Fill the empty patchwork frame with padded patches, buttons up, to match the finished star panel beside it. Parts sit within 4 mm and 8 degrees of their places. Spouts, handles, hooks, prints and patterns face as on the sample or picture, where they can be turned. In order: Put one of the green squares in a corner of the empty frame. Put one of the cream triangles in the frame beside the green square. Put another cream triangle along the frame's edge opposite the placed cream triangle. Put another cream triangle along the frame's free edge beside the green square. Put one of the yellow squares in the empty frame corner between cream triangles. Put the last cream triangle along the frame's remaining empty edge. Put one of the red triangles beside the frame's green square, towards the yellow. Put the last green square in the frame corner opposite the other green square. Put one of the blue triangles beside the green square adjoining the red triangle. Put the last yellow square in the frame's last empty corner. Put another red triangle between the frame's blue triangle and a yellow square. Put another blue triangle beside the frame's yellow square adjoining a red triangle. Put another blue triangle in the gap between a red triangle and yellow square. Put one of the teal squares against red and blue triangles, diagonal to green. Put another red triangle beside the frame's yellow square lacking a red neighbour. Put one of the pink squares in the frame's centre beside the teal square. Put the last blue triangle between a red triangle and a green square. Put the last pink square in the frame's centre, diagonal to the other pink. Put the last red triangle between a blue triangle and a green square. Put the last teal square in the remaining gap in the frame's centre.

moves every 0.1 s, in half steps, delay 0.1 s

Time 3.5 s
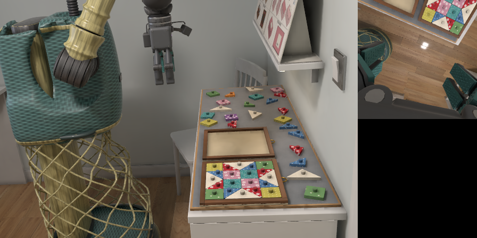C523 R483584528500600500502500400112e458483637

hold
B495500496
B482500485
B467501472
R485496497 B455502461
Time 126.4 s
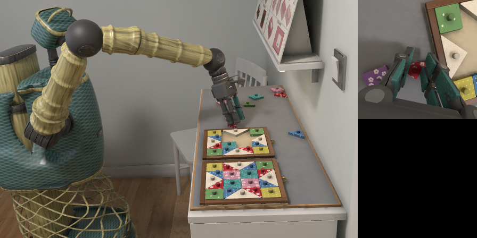C523 R538652606529594481444500417025e421559565

hold
R500500500500500500475
hold
hold
hold
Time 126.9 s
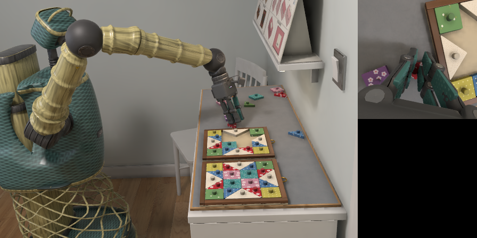C523 R538652606529594481444500417012e421559564

R499496502e501502496
R499482502e497500497
R500466500498498500500e492494500
R499456494498490500500e483496488
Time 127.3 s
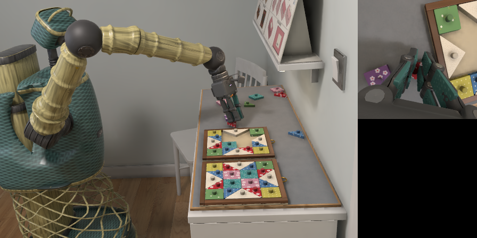C523 R538650607529594481444500417011e421559564

R497456486500480500500e476502471
R492468475500470500500e472512453
R488482468500464500500e471520441
R487492464500462500500e472528435
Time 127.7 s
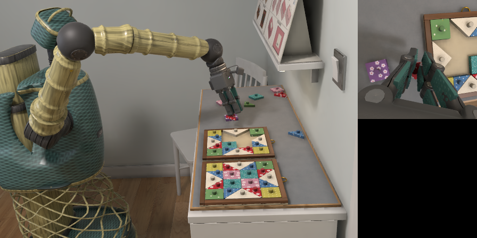C523 R537642603531594485459499409011e416560558

R487498462500464500500e474532434
R487500462500464500500e474536436
R487500462500462500500e475538438
R485500463500462500500e475538440
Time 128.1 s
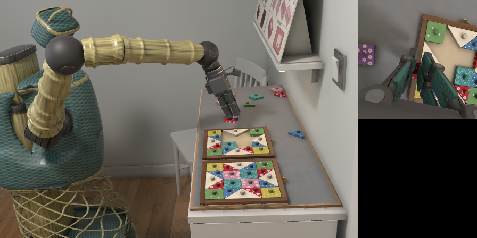C523 R534641594534594495487499401011e410566544

R485500463500462500500e476540444
R486504466500464500500e479542449
R489508472500464500500
R491514480500470500500
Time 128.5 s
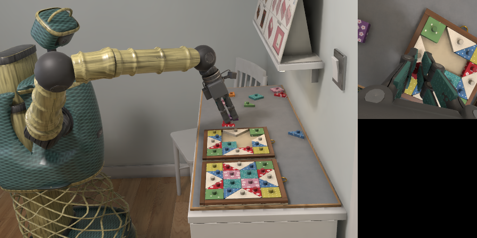C523 R531642586534594504515499401011e405575531

R493518489500480500500
R497512497500490500500
R500504500
hold
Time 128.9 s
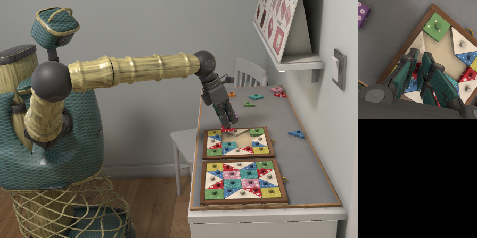C523 R530645584533594509528499404011e403581526

R499500502498500500500
hold
R500508502
R500518502500498500500
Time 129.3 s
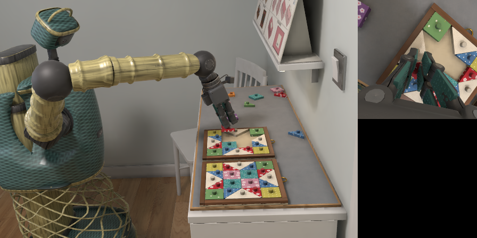C523 R530645584533594508528499404011e403580526

R500522502
R499520502
R497516503
R499512504e502508493
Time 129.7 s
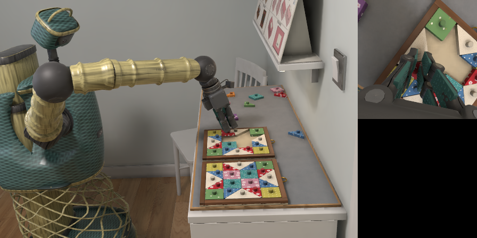C523 R530650584533594509529499404011e404581526

R499506502
hold
R500500502
R500500502
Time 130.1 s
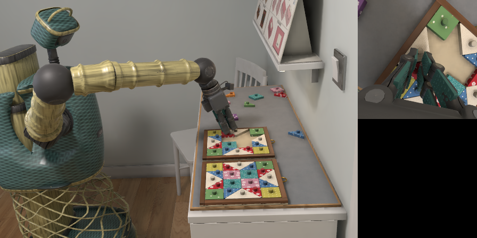C523 R530651585533594509529499404011e404582525

hold
hold
R500500500500500500513
hold
hold
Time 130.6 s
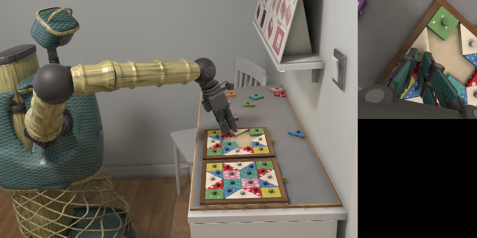C523 R530651585533594509529499404016e404582525

hold
R500488502
R500472502502500500500
R499458513
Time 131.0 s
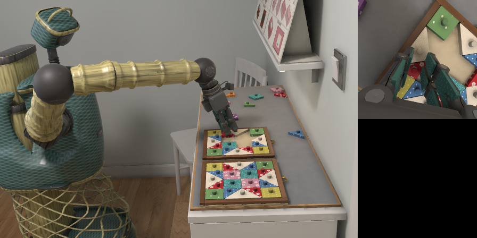C523 R530650585533594509529499404025e404582525

R501454529
R503466555e517478529
R505482581e530474540
R507496597e537470551
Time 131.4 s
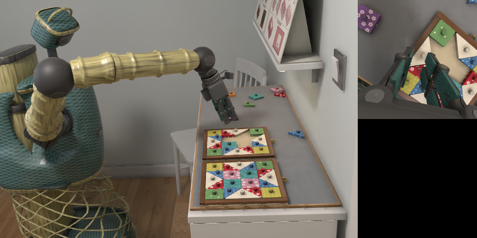C523 R530642591533594510529500404025e405578529

R508498607500502500500e541468558
R506500610e543472559
R506500610e542472562
R506500610e542474564
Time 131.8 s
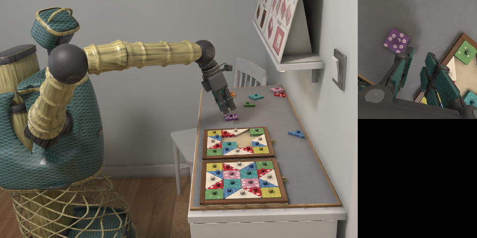C523 R532641613533594509528499404025e414571541

R506498608e541476566
R508498607e542478570
R508500607e540482573
R506502610e541484574
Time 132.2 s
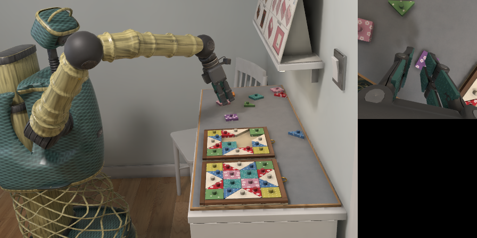C523 R533641637533594509528499404025e423566556

R506500610e539484577
R507500603500500500500e537488575
R506504593e534492570
R506510575e526496555
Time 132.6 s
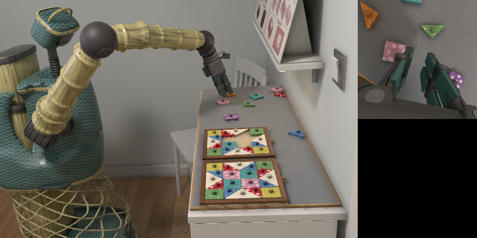C523 R534641661533594508528499404025e431562573

R502516551502502500500e519500536
R500514527e511502520
R500506510
hold
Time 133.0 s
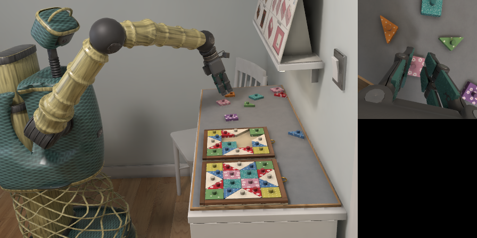C523 R535644673533594508527499404025e435562583

hold
hold
R502522500
R504542499
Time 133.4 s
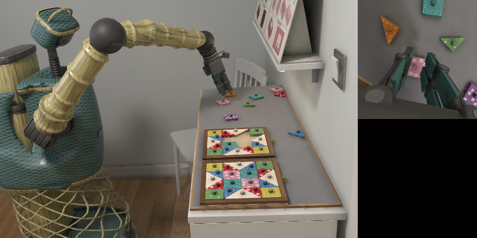C523 R535644673533594509527500404025e435562583

R504540499
R500524500
R498510500
hold
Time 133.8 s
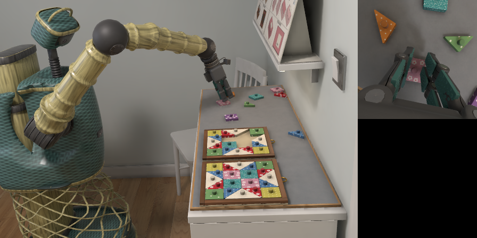C523 R535652673533594509527500404025e437563584

hold
hold
R500500500500500500475
R500500500
hold
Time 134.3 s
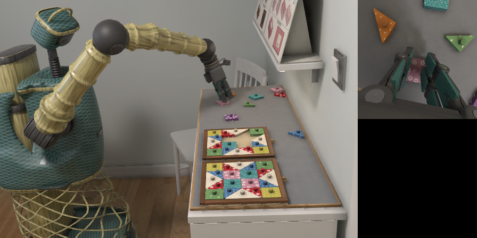C523 R535652673533594509527500404023e437563584

hold
R500496500
R500480500e499500496
R500464498e492496494
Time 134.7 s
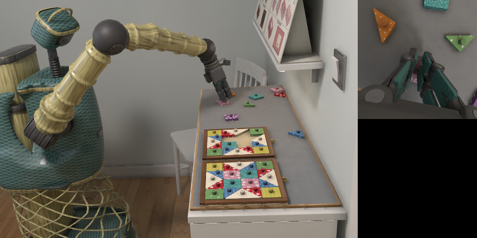C523 R535652673533594509527500404011e437563584

R500458482498502500500e485492487
R503458460498506500500
R504468433500508500500
R507480410500510500500e470500446
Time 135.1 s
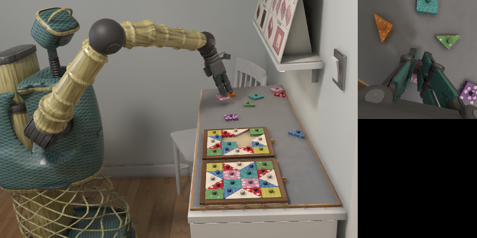C523 R536644668533594507525499403011e434562581

R507490395500510500500e470508435
R506498391500510500500e470510437
R506500391500510500500e469510440
R506500391498512500500e470510444
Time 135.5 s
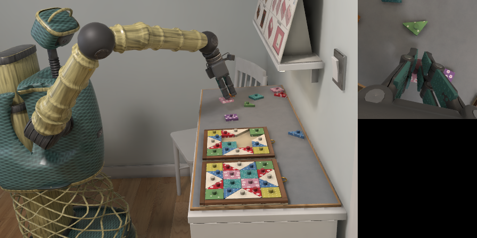C523 R538641647534594506518500402011e428563567

R506500391498512500500e473512447
R509500393498510500500e471514447
R509500393500510500500e471516449
R506500391500510500500e472516451
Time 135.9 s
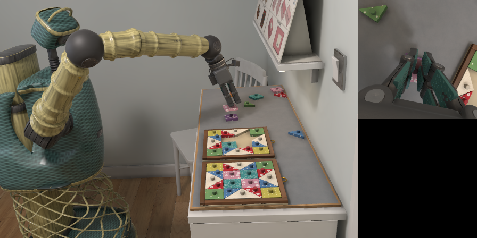C523 R539641623534594503510499401011e421566555

R506500391498510500500e472516453
R506498391498512500500e473518457
R508498391500512500500e474518459
R508500391500510498500e474518461
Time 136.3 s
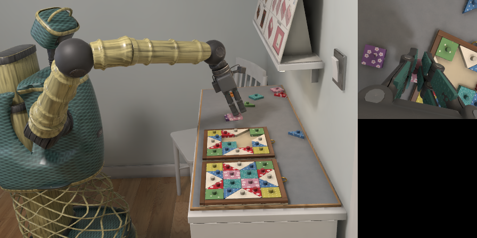C523 R541641599534594500502499400011e415570544

R507500393498510499500e477520464
R507500393498512500500e481522465
R507502402498512500500
R506508414500510500500
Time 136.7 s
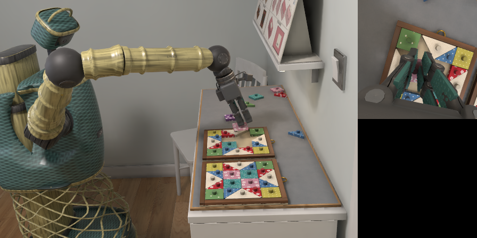C523 R543641575534594497494499400011e411575535

R504516439498508500500
R501520463498506500500
R500514484
hold
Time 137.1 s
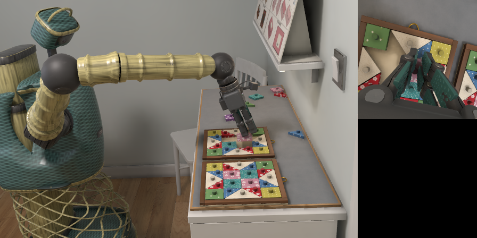C523 R544645560533594495488499401011e409577532

R500498502
hold
hold
hold
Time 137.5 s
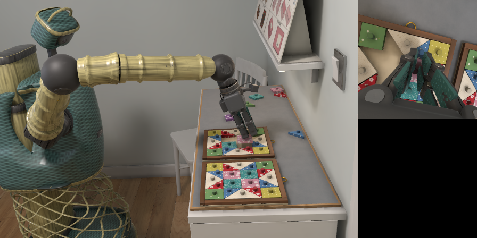C523 R544645559533594495488499401011e409577532

hold
R499498502
hold
R500498502
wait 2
R498508500e498508492
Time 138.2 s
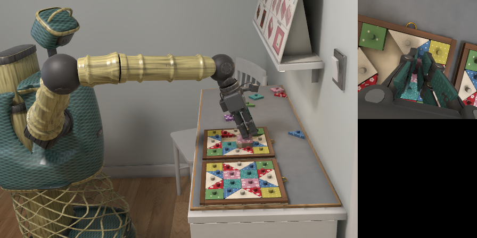C523 R544645560533594495488499401011e409577532

R498518500
R498524500
R499522502
R499516502
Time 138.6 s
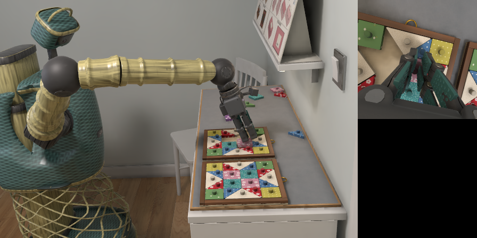C523 R544649559533594495488499401011e409579531

R500512502
hold
hold
R500500500
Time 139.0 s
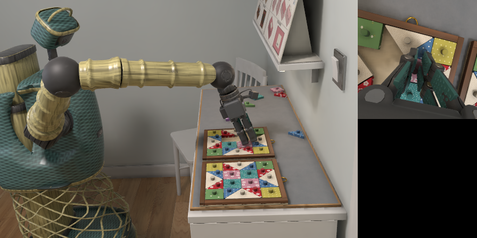C523 R544651560533594495488499401011e410579531

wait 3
R500500502500502498514
hold
R500500502500500500500
R500502500
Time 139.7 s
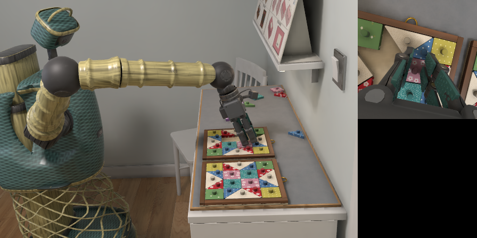C523 R544651560534594494487499401026e409579531

R500490500
R500472500
R507458504501500496500e497496503
R523454511500498492500e504496507
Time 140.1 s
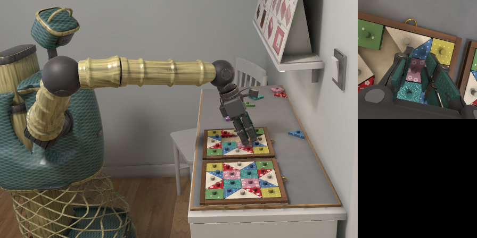C523 R544649559534594495487499401026e409578531

R545464518499498486500e519494518
R568480527498498482500e535496526
R582492533497496480500e546502530
R591496535497496478500e554506534
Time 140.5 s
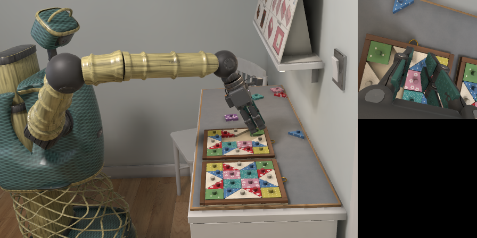C523 R553641563542590495488500401026e413577535

R593498537497498478500e557510538
R593496537497498478500e557512540
R589498534497498478500e552512537
R580504532498498476500
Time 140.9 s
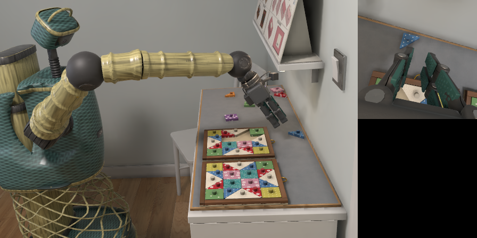C523 R573640571555583494490499400026e425579543

R564510526499496478500
R544514518498496484500
R523512509500500490500
R509506504
